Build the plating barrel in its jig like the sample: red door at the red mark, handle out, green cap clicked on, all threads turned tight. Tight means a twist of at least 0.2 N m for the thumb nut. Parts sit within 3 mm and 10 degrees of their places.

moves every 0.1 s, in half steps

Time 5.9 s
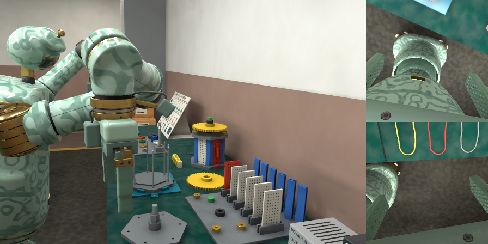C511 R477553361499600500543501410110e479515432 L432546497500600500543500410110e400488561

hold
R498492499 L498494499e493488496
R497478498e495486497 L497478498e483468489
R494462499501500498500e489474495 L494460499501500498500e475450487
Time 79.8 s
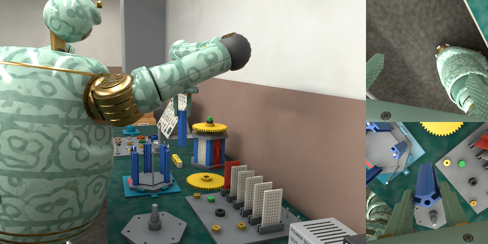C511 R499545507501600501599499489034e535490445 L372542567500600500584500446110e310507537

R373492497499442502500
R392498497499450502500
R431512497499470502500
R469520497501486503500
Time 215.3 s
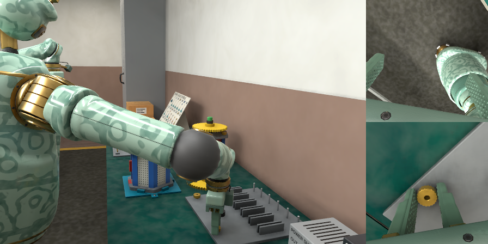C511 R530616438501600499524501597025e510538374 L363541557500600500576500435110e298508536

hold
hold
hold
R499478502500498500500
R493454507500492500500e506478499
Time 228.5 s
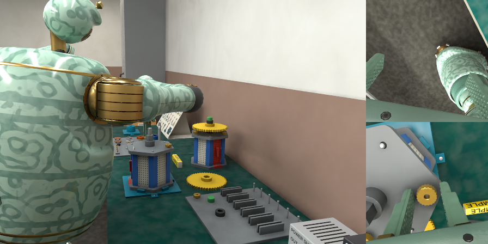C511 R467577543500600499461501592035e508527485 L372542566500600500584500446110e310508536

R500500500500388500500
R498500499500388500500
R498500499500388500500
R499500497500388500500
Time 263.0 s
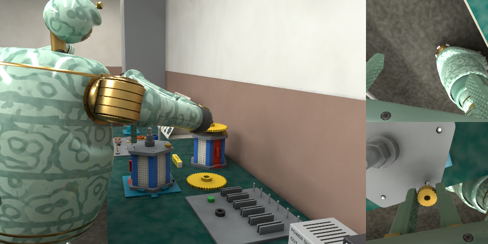C511 R459571511501600499516499401025e515542476 L372542566500600500584500446110e310508536

R501510498
R499514497499500502500
R499514497
R500516500
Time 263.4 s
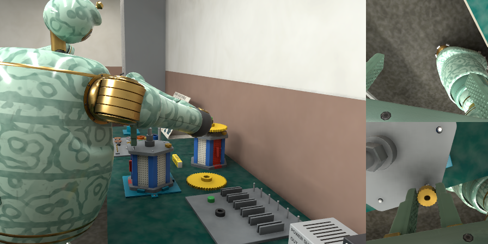C511 R459574511500600499516499401025e515545476 L372542566500600500584500446110e310508536

R500516500
R498514499
R500514500
R500506500
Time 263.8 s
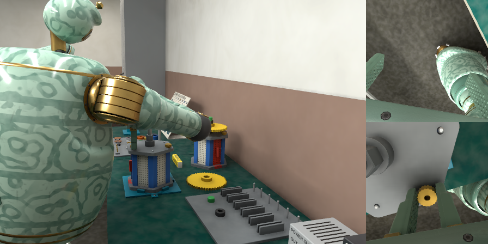C511 R459578511500600499516499401025e514548475 L372541566500600500584500446110e310508536

hold
hold
R500502500500550500500
R501500498500598500500e514474499
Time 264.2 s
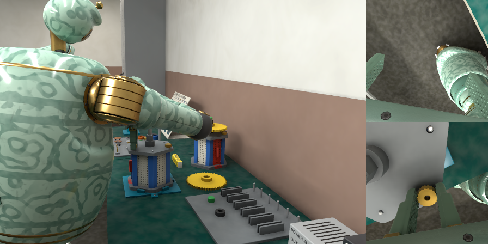C511 R459578511500600499490499401025e515547475 L372541566500600500584500446110e310508536

R499500497500614500500
R498500499500616500500
R498500499500616500500e513460501
R498500499500616500500
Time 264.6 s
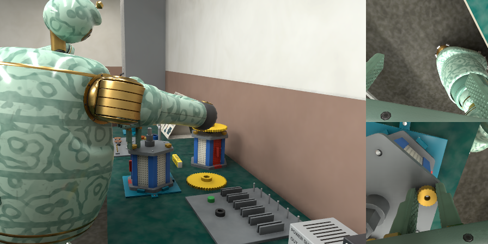C511 R459578511499600500424499435025e518539475 L372541566500600500584500446110e310508536

R498500499500616500500
R498500499500614500500e507458504
R498500499500614500500
R497500501500614500500
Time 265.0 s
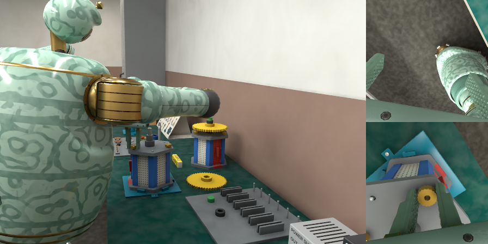C511 R458577511499600501404499528025e520529475 L372542566500600500584500446110e310508536

R497500501499616502500e501460503
R497500501499616502500
R497500501500616500500
R497500501500614500500
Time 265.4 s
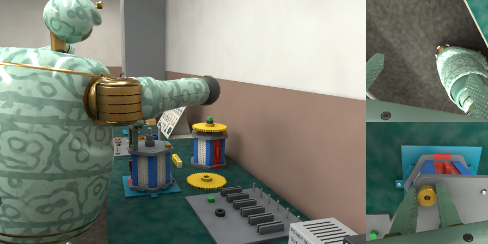C511 R458577511500600502461499592025e520519476 L372541566500600500584500446110e310508536

R499500502500614500500e493462503
R499500502500616500500
R499500502500614500500
R499500502500614500500
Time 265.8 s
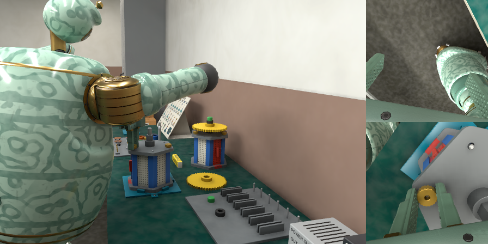C511 R458577511501600501536499593025e518509476 L372541566500600500584500446110e310508536

R499500502500614500500
R499500502502614501500
R501500503502616501500
R501500503500616500500e484460499
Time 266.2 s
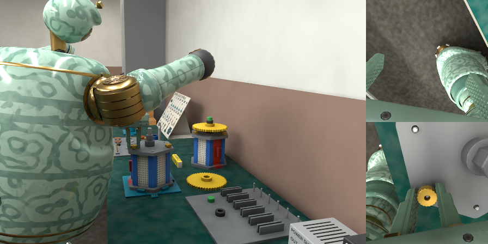C511 R458577512500600501598500521025e515499476 L372541566500600500584500446110e310508536

R502500501500614500500
R502500501500614500500
R502498501500616500500
R502498501500612500500
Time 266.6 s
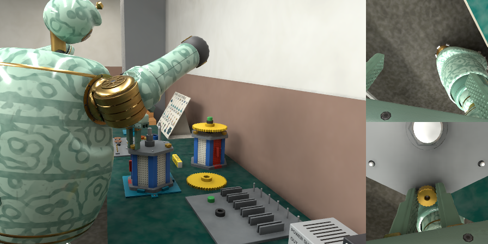C511 R458577512499600500579500439025e511490476 L372541566500600500584500446110e310508536

R500498500501592498500
R500498500501570498500
R500498500500538500500
hold
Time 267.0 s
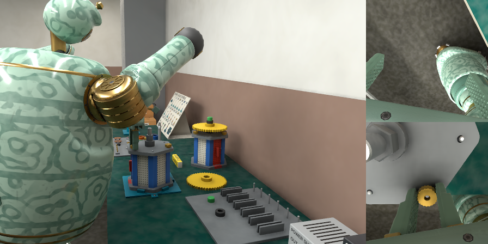C511 R458577512499600500546501411025e506484475 L372541566500600500584500446110e310508536

hold
R500498500500500500510
hold
R500500500
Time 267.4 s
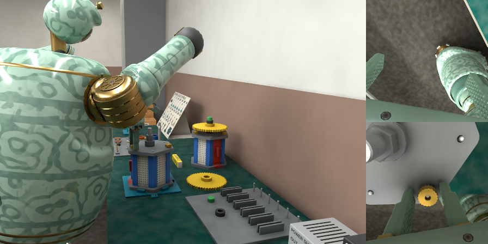C511 R458577512499600500546501411035e506484475 L372541566500600500584500446110e310508536

hold
R500500500500492500500
R498500499500452500500
R498500499500412500500
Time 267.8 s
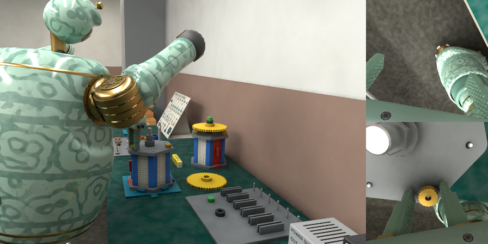C511 R457577512499600500566501425035e508486475 L372541566500600500584500446110e310508536

R500500500500394500500
R500498500500390500500
R498498499500390500500
R498500499500390500500
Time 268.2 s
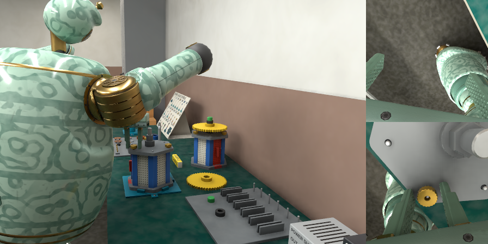C511 R458577512500600500600500499035e513495476 L372541566500600500584500446110e310508536

R499502497500392500500
R499500497501392498500
R499500497501390498500
R498500499500390500500
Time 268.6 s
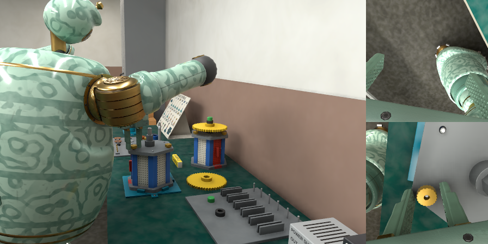C511 R458577512500600501568499573035e517504476 L372541566500600500584500446110e310508536

R500500500500392500500e515548498
R501500498500392500500
R499500497500390500500
R499500497500390500500
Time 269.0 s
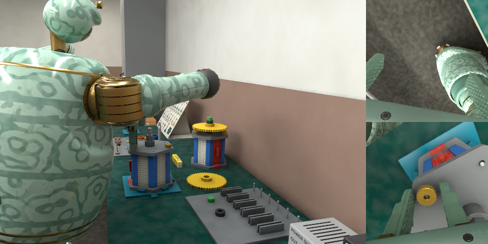C511 R458577511500600501492499600035e520514476 L372542566500600500584500446110e310508536

R500500500500390500500
R500500500501390498500e503546499
R501500498501392498500
R499500497500392500500
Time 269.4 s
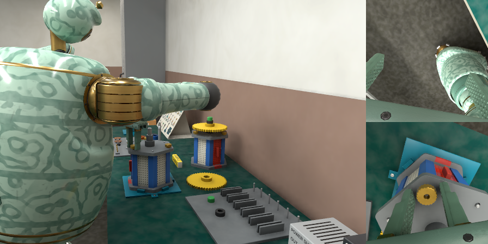C511 R458578511500600501420499561035e521523475 L372542566500600500584500446110e310508536

R498500499500390500500
R498500499500392500500
R498500499500392500500e494546499
R500500500500390500500
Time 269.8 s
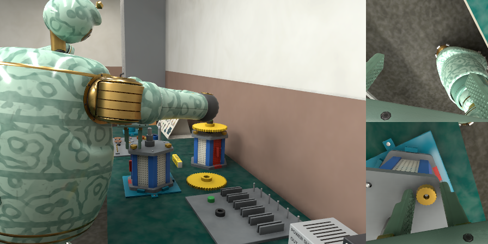C511 R458578511499600500400499492035e520532475 L372542566500600500584500446110e310508536

R501500498500390500500
R499500497500392500500
R498500499500390500500e487542499
R500500500500394500500
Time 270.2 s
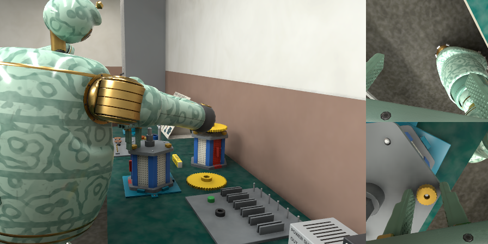C511 R458578511499600499439499420035e517541475 L372541566500600500584500446110e310508536

R501500498500412500500
R501500498500436500466
R498500499500464500500
hold
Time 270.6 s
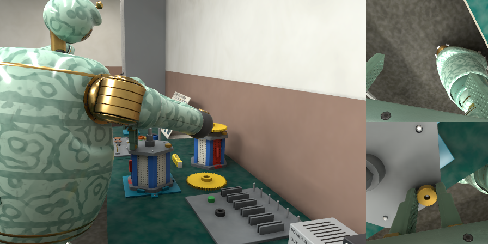C511 R458578511500600499486498401025e516545475 L372541566500600500584500446110e310508536

hold
R498500499500508500500
R498500499500550500500e506490499
R498500499500594500500
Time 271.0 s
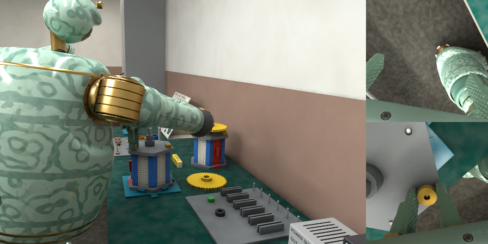C511 R458578511499600499461499408025e516544475 L372541566500600500584500446110e310508536

R498500499500614500500
R498500499500616500500e515460502
R500498500500618500500
R500498500500616500500
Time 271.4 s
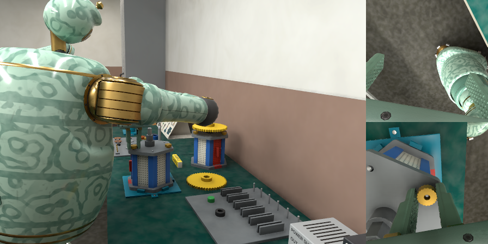C511 R458578511499600500404499472025e519535475 L372542566500600500584500446110e310508536

R500498500500616500500e505458503
R500498500498616499500
R500498500498616499500
R500498500500618500500e502456501
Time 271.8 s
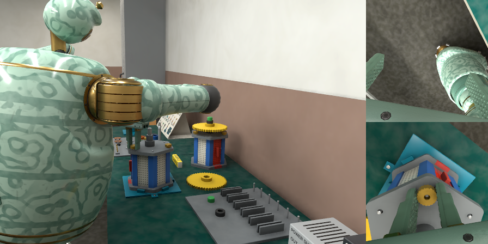C511 R458578511499600501418499557025e521525475 L372541566500600500584500446110e310508536

R500498500501618498500
R500498500500616500500
R500498500500616500500
R500498500500616500500e494458501
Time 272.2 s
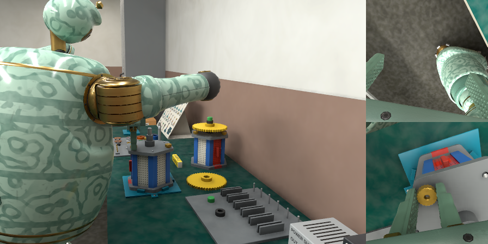C511 R458578511500600501493499600025e520515476 L372541566500600500584500446110e310508536

R500498500500618500500
R500498500500618500500
R500498500500616500500
R500498500500616500500
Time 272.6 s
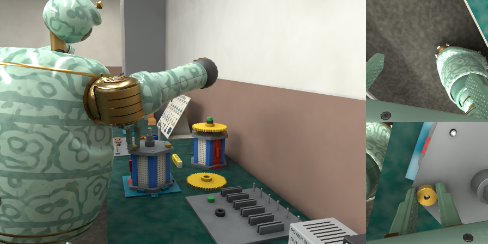C511 R458577511500600501573499569025e518506476 L372541566500600500584500446110e310508536

R500498500500618500500
R500498500500616500500e484458499
R500498500500616500500
R500498500500616500500
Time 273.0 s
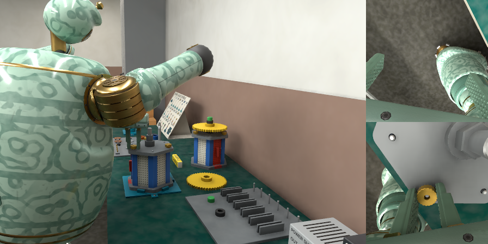C511 R458577511500600500599500486025e514496476 L372541566500600500584500446110e310508536

R500498500500616500500
R500498500500618500500
R500498500500618500500
R500498500500612500500
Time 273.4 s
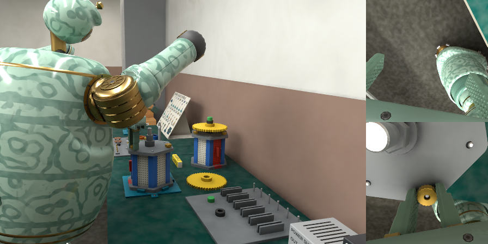C511 R457577512499600500552501415025e508486475 L372541566500600500584500446110e310508536

R500498500500592500500
R500498500500570500500
R500498500500538500500e488488500
hold
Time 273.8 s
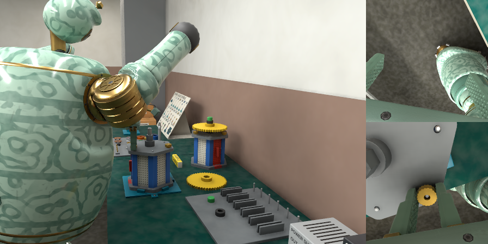C511 R457577512498600501511501401025e503480475 L372541566500600500584500446110e310508536

R500498500500502500500
hold
R500498500500500500510
hold
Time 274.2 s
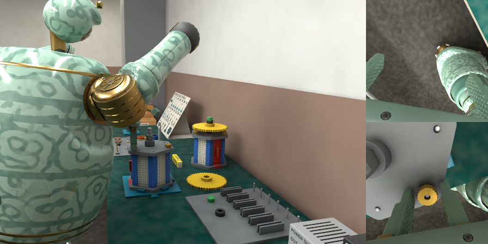C511 R457577512498600501511501401035e503480475 L372542566500600500584500446110e310508536

hold
hold
R498498499500492500500
R498498499500450500500
R501500498501406498500
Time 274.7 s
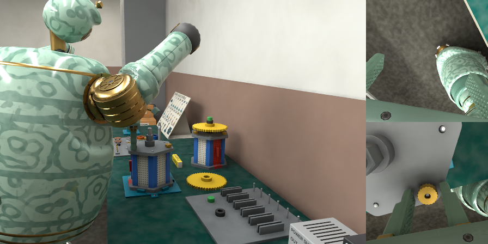C511 R457577512498600500527501404035e505482475 L372541566500600500584500446110e310508536

R501502498501388498500
R500500500498384499500
R500500500498384499500
R500500500500384500500
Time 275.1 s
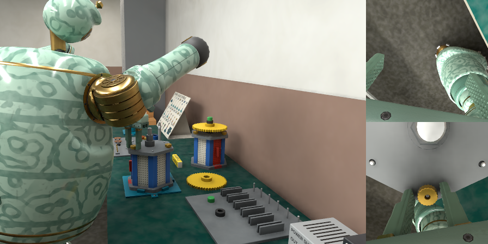C511 R458577512500600500591500458035e512492476 L372542566500600500584500446110e310508536

R499500497500384500500
R501500498500386500500
R500500500500384500500
R500500500500384500500
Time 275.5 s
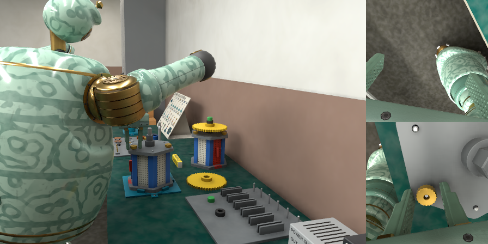C511 R458577512500600500590500543035e516501476 L372541566500600500584500446110e310508536

R498500499500384500500
R498500499500386500500e514546499
R500500500501384498500
R500500500501384498500
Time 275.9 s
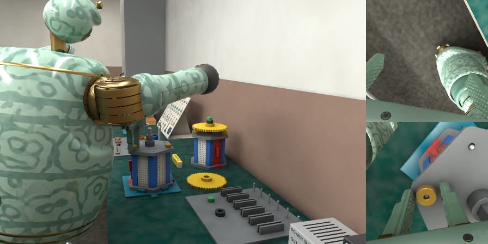C511 R458578512500600501524499597035e519511476 L372542566500600500584500446110e310508536

R498498499500384500500
R499500497500386500500e507550497
R499500497500384500500
R501500498500384500500
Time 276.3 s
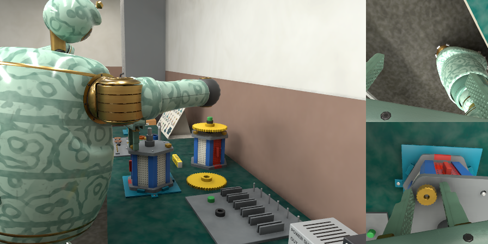C511 R458578511500600501440499580035e520521476 L372541566500600500584500446110e310508536

R500500500500384500500
R498500499500386500500
R498500499502386501500e494548499
R499500497502384501500
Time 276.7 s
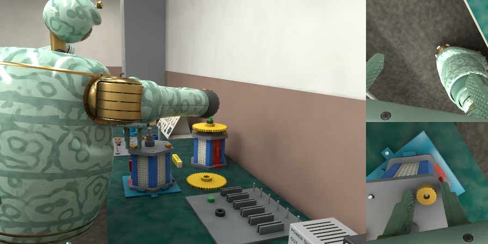C511 R458578511499600500400499504035e520531475 L372542566500600500584500446110e310508536

R501500498500384500500
R500498500501384498500e488542500
R498500499500384500500
R498500499500388500500
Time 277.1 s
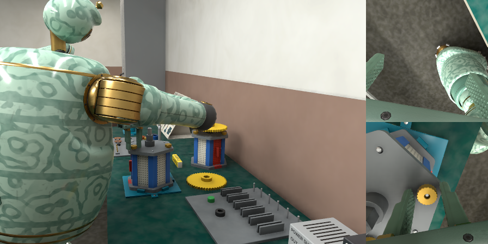C511 R458578511499600499434499425035e518540475 L372542566500600500584500446110e310508536

R500500500500406500500
R501500498500432500465e489526498
R501500498500464500500
R500498500500488500500
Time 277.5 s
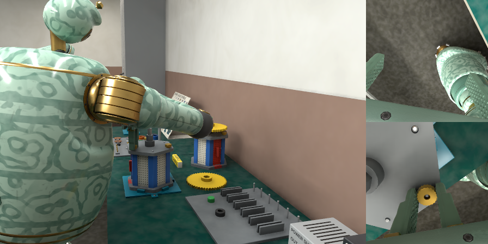C511 R458578511499600499481498402025e516545474 L372541566500600500584500446110e310508536

hold
R498498499500508500500
R498498499500550500500
R498498499500594500500
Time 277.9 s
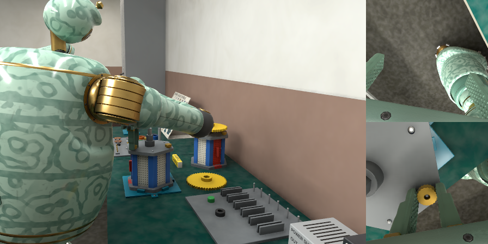C511 R458578511499600499467499406025e516544475 L372541566500600500584500446110e310508536

R500498500500614500500e513462501
R500498500500616500500
R500498500500616500500
R500498500498616499500e510456504
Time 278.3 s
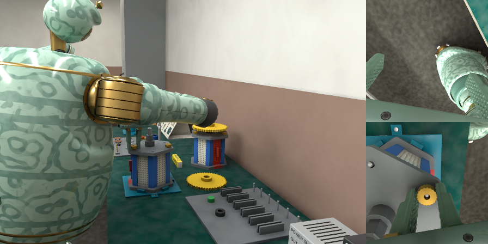C511 R458578511499600501406499466025e519535475 L372541566500600500584500446110e310508536

R500498500498616499500
R500498500500618500500
R500498500500618500500
R500498500500616500500e501460503
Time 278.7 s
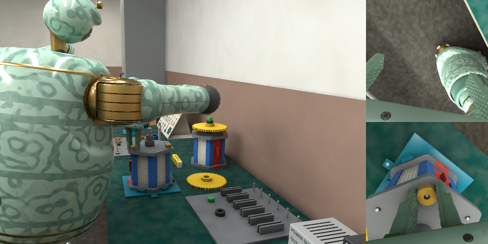C511 R458578511499600501414499552025e521525475 L372541566500600500584500446110e310508536

R500498500500616500500
R500498500500616500500
R500498500500616500500
R500498500500616500500
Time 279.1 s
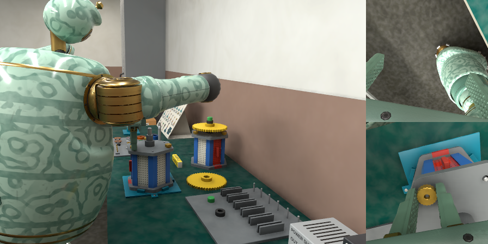C511 R458578511500600501486498599025e520515476 L372541566500600500584500446110e310508536

R500498500500616500500e489458503
R500498500498616499500
R500498500500616500500
R500498500500618500500
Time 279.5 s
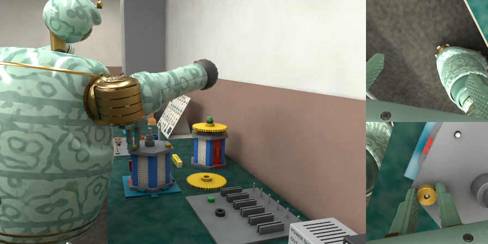C511 R458578511500600501568499574025e518506476 L372541566500600500584500446110e310508536

R500498500500618500500
R500498500500616500500
R500498500500616500500e481460500
R500498500500618500500
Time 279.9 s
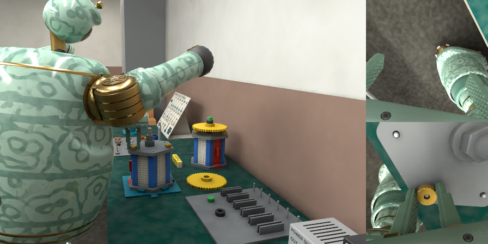C511 R458577511500600501600500493025e514496476 L372541566500600500584500446110e310508536

R500498500500616500500
R500498500500616500500
R500498500500616500500
R500498500500612500500
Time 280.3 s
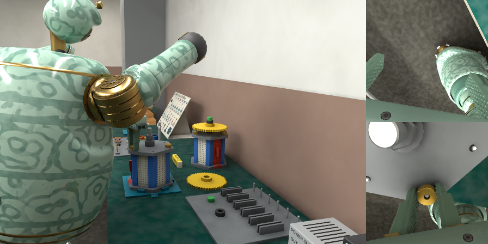C511 R457577511499600500558501418025e508486475 L372541566500600500584500446110e310508536

R500498500500594500500
R500498500500570500500
R500498500500538500500
hold
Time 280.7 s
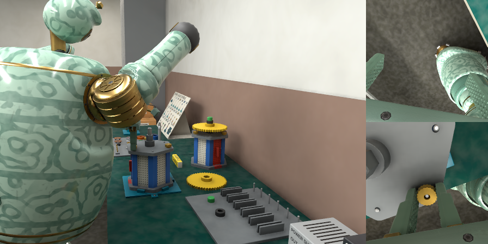C511 R457577512498600501508501400025e503480475 L372541566500600500584500446110e310508536

hold
R500498500499500497510
hold
R498498499500500500500
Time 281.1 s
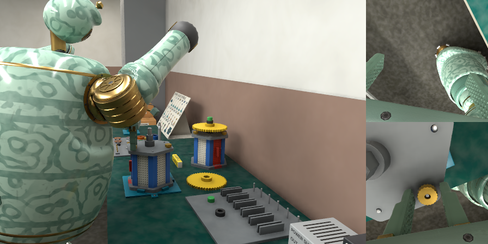C511 R457577512499600500507500400035e502479475 L372541566500600500584500446110e310508536

hold
R501500498500492500500
R501500498500450500500
R500500500500406500500
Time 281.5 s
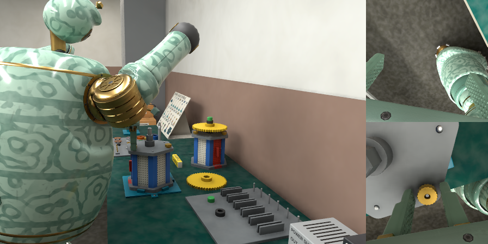C511 R457577512499600500523501403035e504481475 L372541566500600500584500446110e310508536

R500500500500386500500
R501500498500384500500
R501498498500384500500
R500498500500384500500
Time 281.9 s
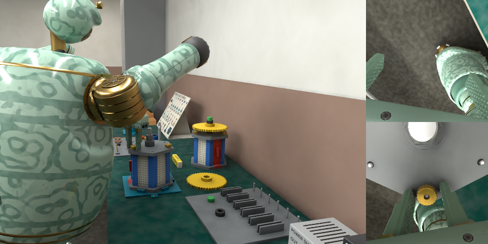C511 R458577512499600500589501455035e512491476 L372541566500600500584500446110e310508536

R500500500500384500500
R500500500501382498500
R498500499501384498500
R498500499500384500500
